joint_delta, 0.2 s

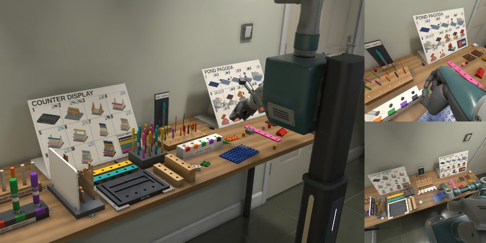R joints 69 56 -102 140 13 -86 156, 438 -103 135, 40 47 -79, 67 -73 -10, 0, tips 18 38 107, 19 54 107, 7 43 72, -10 40 64, -21 39 58. Torso joints 709. Base. Camera -707 1146 785, 71 -60 -37, -64 -77 4

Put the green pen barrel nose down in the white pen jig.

R511469518473597452483511t500490500i498511500m500500502r500500502l500500502 B500500500
